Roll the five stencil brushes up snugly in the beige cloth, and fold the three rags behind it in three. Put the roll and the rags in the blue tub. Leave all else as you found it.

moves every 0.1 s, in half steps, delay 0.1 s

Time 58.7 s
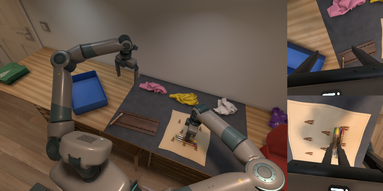C547 R576719365500600500461500408018e604636286 L478675446500600500585500448128e399622418

R449492510500474500500e484486533
R436494513500470500500
R424494514500468500500
R418496517500468500500
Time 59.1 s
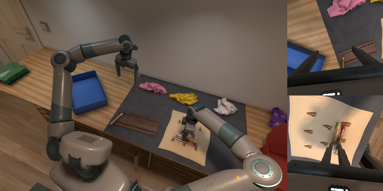C547 R570718367500600500472500404021e602634289 L478676446500600500585500448128e399622418

R409496518500470500500
R401496519500470500500e469482565
R395496521500470500500e462478570
R389496522500468500503e456478576
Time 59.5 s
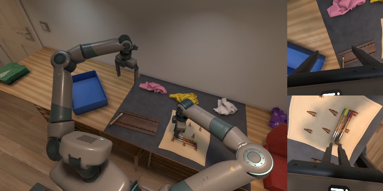C547 R556717370500600500489500401021e598631298 L478675446500600500585500448128e399622417

R385496524500468500500e453482579
R381498525502468502500e447484583
R379498525500470502500
R375498525500470502500
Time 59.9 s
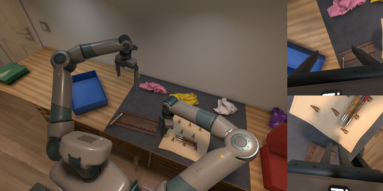C547 R538717374501600500507500400024e590627311 L478675446500600500585500448128e399622417

R373496524500470502500
R373496524500470500503e424490586
R372496526502468500500e420492584
R374498527502468500500e417494581
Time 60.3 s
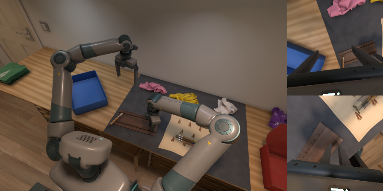C547 R517717378500600499524499403024e579625325 L478676446500600500585500448128e399622418

R375498525502470502500e417500577
R377498525500470502500e415504575
R381498523500470502500e414508571
R383498523500468502500e414510567
